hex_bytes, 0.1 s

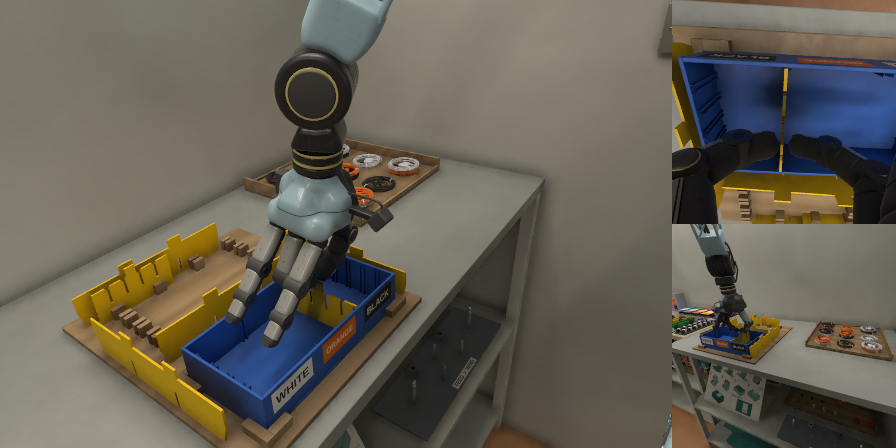R -49 394 545, -8 99 7, -60 1 -80, 9, tips 0 -17 158, 30 123 159, 0 15 160, -30 123 159. Base. Camera 1339, -3 49 87, 100 5 0

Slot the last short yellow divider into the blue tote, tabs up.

7D4810798800800800F11800800800800800800800800800800800800800800800
